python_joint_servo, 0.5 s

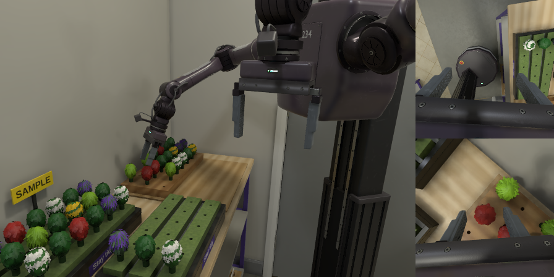R joints 58 77 -84 94 -41 -8 87, 503 -413 146, 38 9 -92, 24 -97 0, 62. L joints 157 62 -135 137 -83 31 -159, 332 258 417, 0 0 -100, 72 -70 0, 110. Torso joints 836. Base. Camera 566 690 546, -26 -93 -28, -96 26 2
right.servo_j([1.012, 1.340, -1.474, 1.636, -0.724, -0.144, 1.522])
right.gripper.move(0.062)
left.servo_j([2.744, 1.088, -2.356, 2.396, -1.443, 0.536, -2.772])
left.gripper.move(0.110)
torso.move(0.836)
base.move(0.000, 0.000, 0.000)

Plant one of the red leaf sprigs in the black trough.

right.servo_j([0.965, 1.298, -1.491, 1.583, -0.659, -0.148, 1.501])
